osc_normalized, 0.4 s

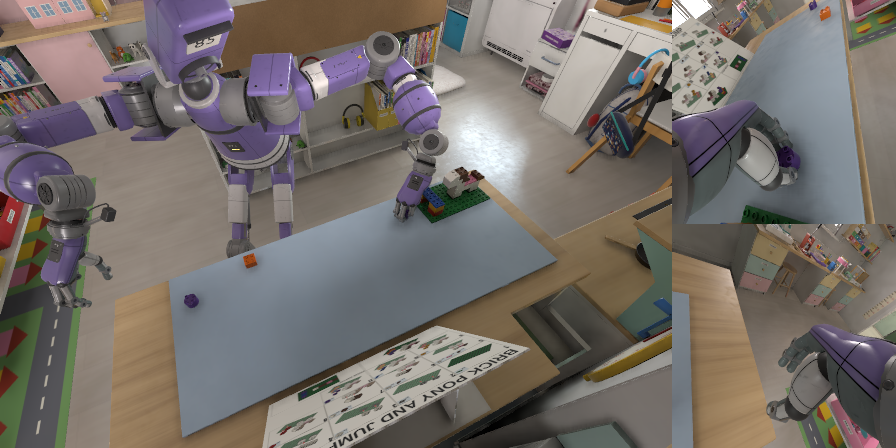R 556 -180 161, 0 0 -100, 95 -30 0, 51, tips 14 14 124, 23 80 126, 7 80 125, -10 40 66. L 219 544 31, 0 1 -100, -85 53 1, 24, tips 15 -26 124, 24 -65 125, 6 -66 125, -10 -40 62. Base. Camera 861 402 753, -64 -7 -77, -4 100 -5

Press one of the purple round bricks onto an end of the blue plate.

[0.000, 0.000, 0.000, 0.000, 0.000, 0.000, -0.07, 0.000, 0.000, 0.000, 0.000, 0.000, 0.000, 0.000, 0.000, 0.000, 0.000, 0.000, 0.000, -0.029, 0.176, 0.264, -0.006, -0.011, -0.307, 0.81, 0.000, 0.000, 0.000, 0.000, 0.000, 0.000, 0.000, 0.000, 0.000, 0.000, -0.007, -0.021, 0.000, 0.000, 0.000]
